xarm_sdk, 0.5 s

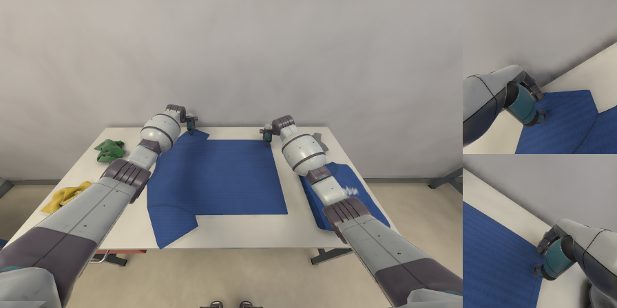R 872 -224 822, 2 0 -100, 100 1 2, 30, tips 21 30 153, 30 82 155, 6 80 155. L 984 269 822, 3 0 -100, -100 -1 -3, 31, tips 21 -31 153, 30 -82 155, 6 -82 155. Base. Head 0 48. Camera 159 0 1497, 67 0 -74, 0 -100 0
right.set_servo_cartesian([872.3, -223.8, 822.1, 179.1, 0.0, 90.5])
right.set_gripper_position(213)
right.move_thumb(20.8, 30.5, 153.4)
right.move_index(29.6, 81.6, 154.7)
right.move_middle(5.7, 79.8, 155.0)
left.set_servo_cartesian([984.4, 269.3, 822.1, -178.2, -0.2, -89.5])
left.set_gripper_position(220)
left.move_thumb(21.0, -30.7, 153.1)
left.move_index(29.5, -81.7, 154.7)
left.move_middle(6.0, -82.0, 154.6)
base.move(0.0, 0.0, 0.0)
head.move(0.0, 48.1)

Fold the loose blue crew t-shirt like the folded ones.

right.set_servo_cartesian([873.1, -224.4, 817.3, 178.8, 0.0, 90.5])
right.set_gripper_position(82)
right.move_thumb(21.2, 39.6, 153.6)
right.move_index(29.6, 71.6, 154.7)
right.move_middle(5.7, 68.4, 155.1)
left.set_servo_cartesian([985.5, 270.1, 818.8, -178.1, -0.1, -89.6])
left.set_gripper_position(102)
left.move_thumb(21.0, -38.2, 153.2)
left.move_index(29.5, -71.1, 154.8)
left.move_middle(6.0, -72.4, 154.6)
base.move(-0.1, 0.2, 0.0)
